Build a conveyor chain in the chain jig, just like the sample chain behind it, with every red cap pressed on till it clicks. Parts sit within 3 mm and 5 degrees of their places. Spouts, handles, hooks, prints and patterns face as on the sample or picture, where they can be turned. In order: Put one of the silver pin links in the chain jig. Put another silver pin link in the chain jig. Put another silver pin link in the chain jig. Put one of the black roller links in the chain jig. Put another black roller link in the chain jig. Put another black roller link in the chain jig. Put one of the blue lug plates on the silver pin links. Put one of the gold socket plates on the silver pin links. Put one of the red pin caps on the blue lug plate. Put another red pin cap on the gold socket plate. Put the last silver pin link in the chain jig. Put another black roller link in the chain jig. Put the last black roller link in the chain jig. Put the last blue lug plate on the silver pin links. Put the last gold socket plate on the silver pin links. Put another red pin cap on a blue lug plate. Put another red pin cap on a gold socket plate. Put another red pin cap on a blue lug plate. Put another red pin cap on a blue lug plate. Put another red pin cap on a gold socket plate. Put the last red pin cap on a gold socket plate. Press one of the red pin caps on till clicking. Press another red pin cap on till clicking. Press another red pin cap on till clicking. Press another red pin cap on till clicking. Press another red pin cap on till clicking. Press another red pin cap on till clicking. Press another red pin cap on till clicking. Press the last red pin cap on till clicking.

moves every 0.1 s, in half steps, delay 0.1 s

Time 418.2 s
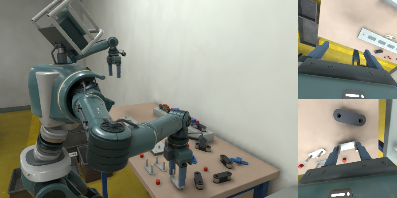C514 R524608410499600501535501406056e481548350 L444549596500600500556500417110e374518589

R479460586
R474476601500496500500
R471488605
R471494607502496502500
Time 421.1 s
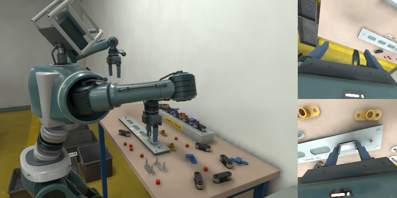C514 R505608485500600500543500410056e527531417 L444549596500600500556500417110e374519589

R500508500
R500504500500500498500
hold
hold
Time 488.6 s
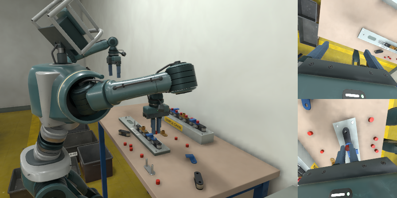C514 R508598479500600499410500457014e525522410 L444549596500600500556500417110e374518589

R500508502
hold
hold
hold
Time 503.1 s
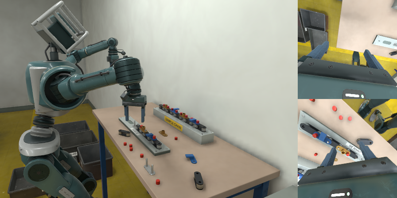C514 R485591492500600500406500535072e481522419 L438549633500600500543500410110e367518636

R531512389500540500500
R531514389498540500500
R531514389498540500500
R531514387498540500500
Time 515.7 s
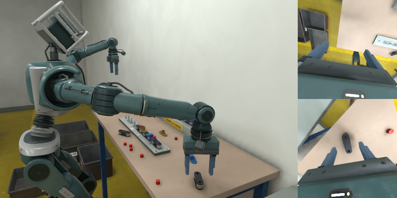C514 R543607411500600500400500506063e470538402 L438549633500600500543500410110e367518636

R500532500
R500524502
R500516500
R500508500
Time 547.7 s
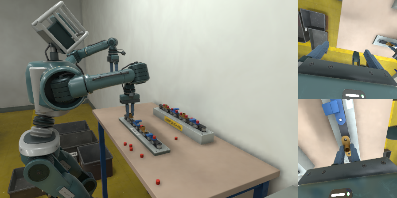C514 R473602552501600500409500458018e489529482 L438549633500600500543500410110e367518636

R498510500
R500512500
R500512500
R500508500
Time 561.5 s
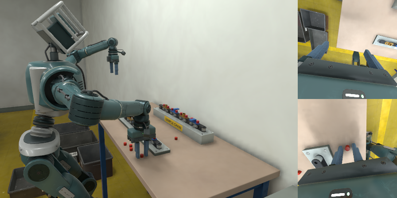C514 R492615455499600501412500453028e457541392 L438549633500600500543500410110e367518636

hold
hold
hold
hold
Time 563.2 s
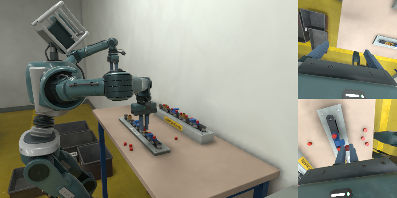C514 R495596488500600500410500456014e482527418 L438549633500600500543500410110e367518636

R506506570500502500500
R504510548500502500500
R502512528e512496529
R501510510e505498514
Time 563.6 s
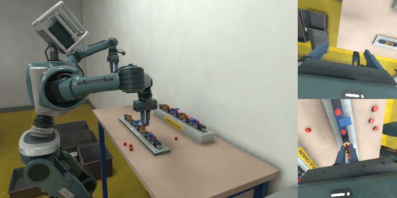C514 R496597500500600499409499458014e487526428 L438549633500600500543500410110e367518636

R502506502e500498502
hold
hold
hold
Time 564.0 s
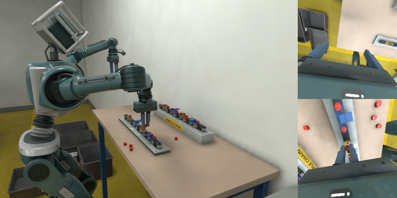C514 R496598502500600500409500458014e487526430 L438549633500600500543500410110e367518636

R500500498
hold
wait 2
R498512500
R498522498
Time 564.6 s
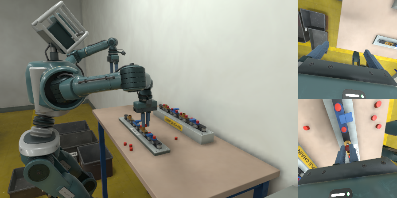C514 R496599502500600500409500458014e487526430 L438549633500600500543500410110e367518636

R500524498
R500518500
R500516500
R500514500
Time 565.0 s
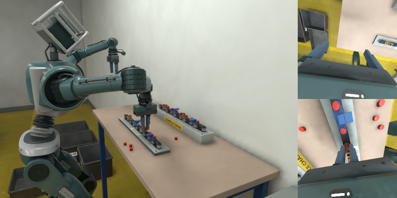C514 R496603501500600499409499458014e488528430 L438549633500600500543500410110e367518636

R500508500
R500504500
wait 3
R500504500500500502515
hold
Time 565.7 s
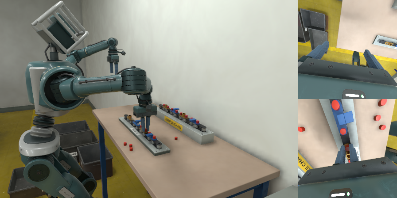C514 R496604501500600500409500458014e488529431 L438549633500600500543500410110e367518636

hold
hold
R496486494
R493466487
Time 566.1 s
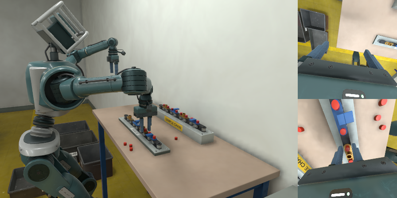C514 R496604501499600500409499458029e488529430 L438549633500600500543500410110e367518636

R483456465
R466464433500498500500
R454482406500496500500
R451496396500496500500
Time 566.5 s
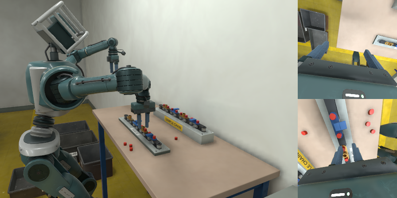C514 R491597491499600500410499457029e480528416 L438549633500600500543500410110e367518636

R454512402498496500500
R459528417498496500500
R469538440498496500500
R483540467
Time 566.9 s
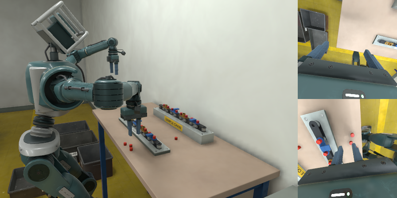C514 R481600473499600500411499454029e466536399 L438549633500600500543500410110e367518636

R493532487
R498520498
R500510500
hold
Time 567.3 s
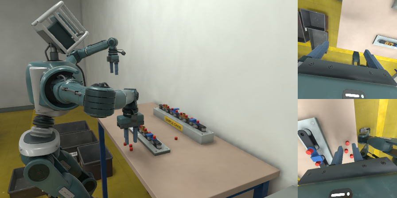C514 R480606470499600500412499453029e465537398 L438549633500600500543500410110e367518636

hold
hold
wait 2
R500512500502498500500e498496498
R500526500
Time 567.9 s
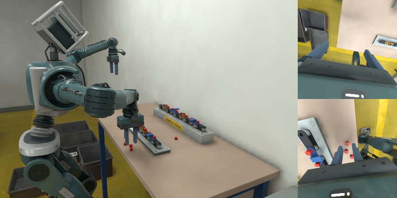C514 R480607470499600500412499453029e465537398 L438549633500600500543500410110e367518636

R500532500
R498532500
R498526500
R500516500
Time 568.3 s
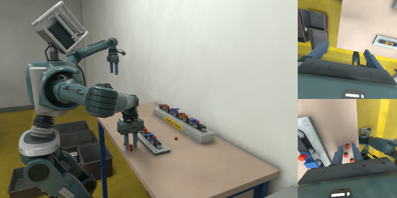C514 R480614470499600500412499453029e467538399 L438549633500600500543500410110e367518636

R500508500
hold
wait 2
R500500500500500500471
hold
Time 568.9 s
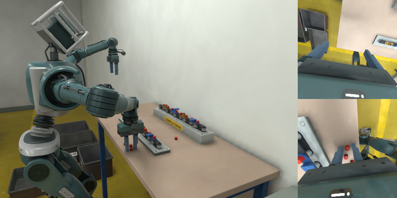C514 R480615470499600500412500453029e467538399 L438549633500600500543500410110e367518636

hold
hold
hold
hold
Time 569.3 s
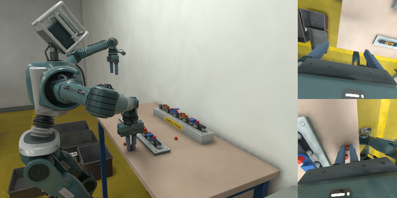C514 R480615470499600500412500453014e467538399 L438549633500600500543500410110e367518636

R500486500
R502462502
R503438518500502500500
R504424542
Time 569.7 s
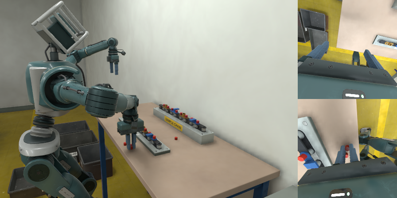C514 R480609470499600500412500453014e467537399 L438549633500600500543500410110e367518636

R506430570500502500500
R510448592500502500500e569448584
R511470603500502500500e573452604
R509488610500504500500e566462611
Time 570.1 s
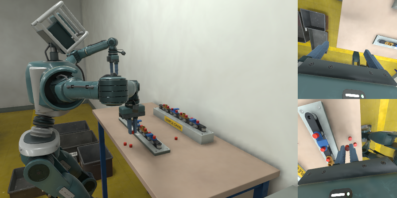C514 R482596486500600500411500454014e480527415 L438549633500600500543500410110e367518636

R509498612e556474614
R511500611502502500500e544482615
R511502605502502500500
R508506598
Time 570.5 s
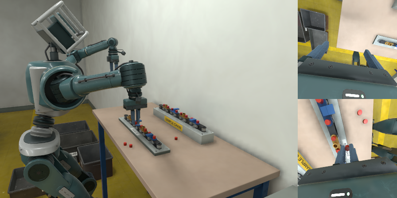C514 R484596509500600499410499456014e490523440 L438549633500600500543500410110e367518636

R507506580500502500500
R505508556500502500500
R505510530
R503510510
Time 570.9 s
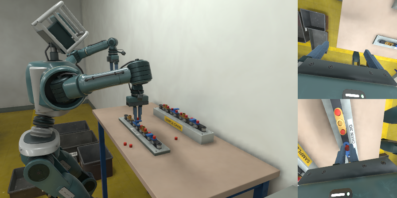C514 R486597524500600499409499458014e492524453 L438549633500600500543500410110e367518636

R502508502
hold
hold
hold
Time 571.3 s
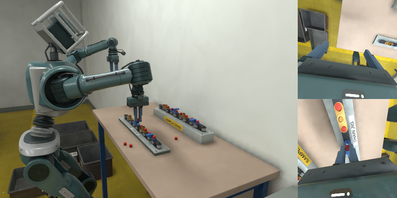C514 R486598524500600499409500458014e492525453 L438549633500600500543500410110e367518636

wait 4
R500510498
R500520498
R500524498500502502500
R500520500
R500516500500500500500
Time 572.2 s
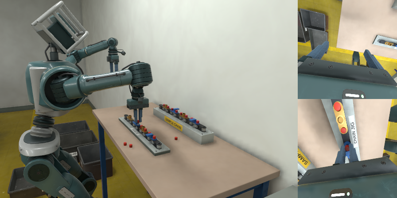C514 R486602524499600499409499458014e493527453 L438549633500600500543500410110e367518636

R500514500
hold
R500504500
hold
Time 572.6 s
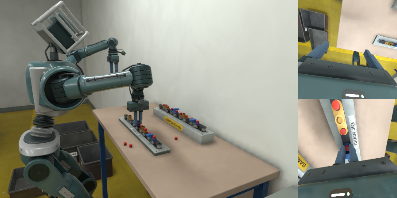C514 R486604524500600499409499458014e493528453 L438549633500600500543500410110e367518636

hold
R500502500500500500515
hold
hold
hold
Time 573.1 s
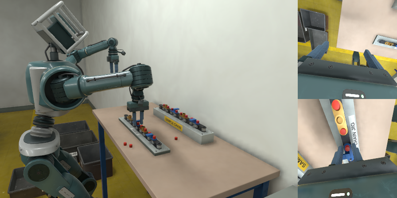C514 R486604524500600499409499458029e493528453 L438549633500600500543500410110e367518636

R498490494
R497470486
R495458462e490474457
R490464427500498500500e484476423
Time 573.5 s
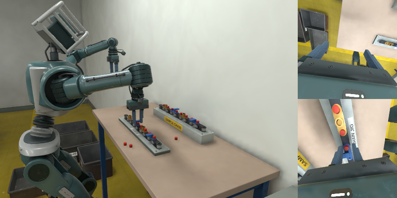C514 R485599520500600500409500458029e492525449 L438549633500600500543500410110e367518636

R487478399500496500500
R487490389500496500500
R485500389498496500500
R485506389498496500500
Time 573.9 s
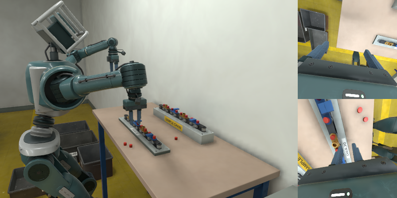C514 R482597499500600500410500456029e485525426 L438549633500600500543500410110e367518636

R485516397
R486528409498498500500
R490536435
R495538462500498500500
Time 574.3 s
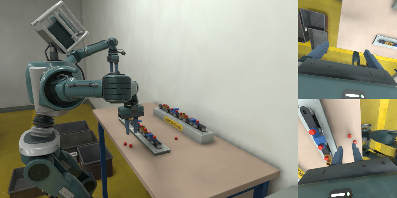C514 R479602480499600500411499454029e474532407 L438549633500600500543500410110e367518636

R497532484500498500500
R500520496e502496504
R500508502e504494504
R500502502
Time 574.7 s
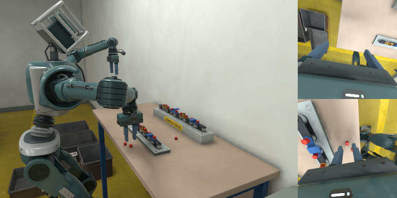C514 R479606478500600500412500453029e473533406 L438549633500600500543500410110e367518636

hold
hold
hold
hold
R502512500
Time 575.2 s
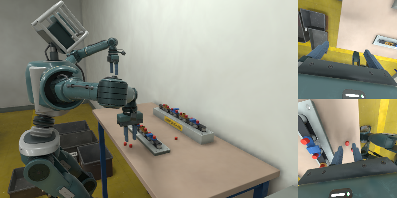C514 R479606478499600500412499453029e473533406 L438549633500600500543500410110e367518636

R502526498
R500534498
R500532500
R500524502
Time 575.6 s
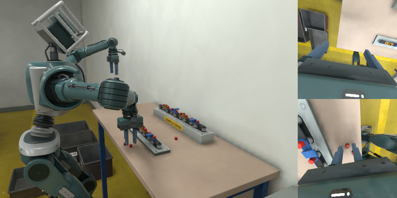C514 R479612478499600500412499453029e474535407 L438549633500600500543500410110e367518636

R500516500
R500508500
hold
hold
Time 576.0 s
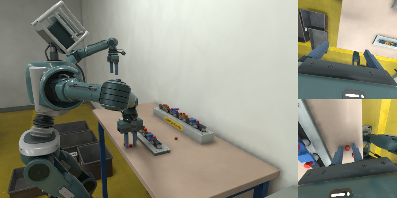C514 R479615478500600500412499453029e475536408 L438549633500600500543500410110e367518636

R500500500500500500471
hold
hold
hold
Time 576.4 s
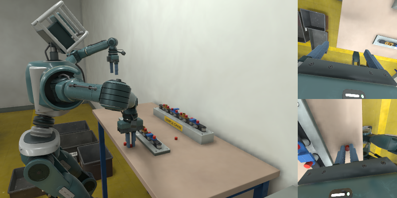C514 R479615478500600500412499453014e475536408 L438549633500600500543500410110e367518636

R500496500
R500474502
R501448508
R503428532e514466523
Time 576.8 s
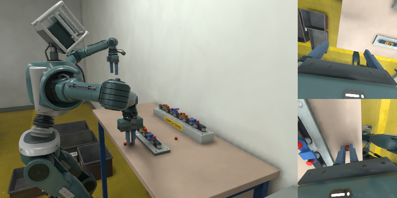C514 R479609479500600500412500453013e474534407 L438549633500600500543500410110e367518636

R501424560500502500500e534454551
R501438588e551452584
R501462604500502500500e557462604
R501482612500502500500e552466620
